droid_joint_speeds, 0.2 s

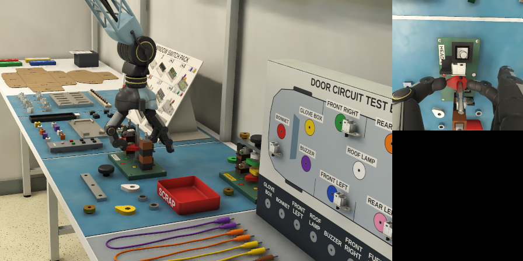R joints -11 30 -3 113 5 36 15, 651 100 62, 1 3 -100, 99 -17 0, 41, tips 0 -35 159, 30 102 174, 0 29 160, -30 95 177. Torso joints 449. Base. Camera -37 -1268 564, 52 80 -28, 84 -54 4

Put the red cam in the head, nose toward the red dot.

[0.01, 0.14, 0.01, 0.02, 0.01, -0.16, -0.01, 0.83, 0.000, 0.000, 0.000, 0.000, 0.000, 0.000, 0.000, 0.000, 0.000, 0.000, 0.000, 0.000, 0.001, 0.000, 0.000, 0.00]
